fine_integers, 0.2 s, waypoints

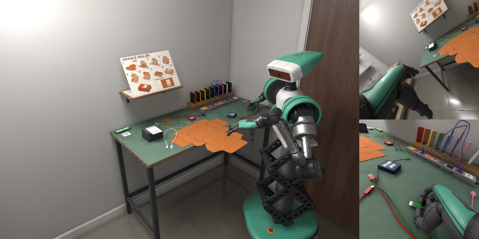R 108 -633 848, 20 35 -91, 87 -49 1, 4, tips 18 33 106, 19 60 108, 7 45 63, -11 43 56, -22 42 51. L 370 341 1129, 24 -13 -96, -84 46 -27, 96, tips 15 12 123, 21 -106 124, 4 -106 125, -13 -107 122, -28 -104 102. Base. Camera 587 1488 1763, 7 -91 -42, -100 -6 -4
10826,-63286,84751,-24886,-14648,-5310,423,1770,3319,10602,1923,5987,10752,657,4496,6258,-1055,4273,5581,-2200,4184,5111,36976,34143,112886,-15212,25661,-3567,9600,1507,1200,12308,2111,-10566,12423,401,-10620,12530,-1255,-10690,12154,-2814,-10437,10222,0,0,0

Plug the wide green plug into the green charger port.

10828,-63292,85634,-24890,-14658,-5312,0,1871,3870,10354,1922,5437,10506,656,4471,6320,-1029,4249,5609,-2152,4185,5115,36983,34150,112877,-15212,25661,-3569,9600,1504,1199,12309,2112,-10566,12424,401,-10619,12530,-1257,-10691,12154,-2815,-10436,10223,-6,-10,-2
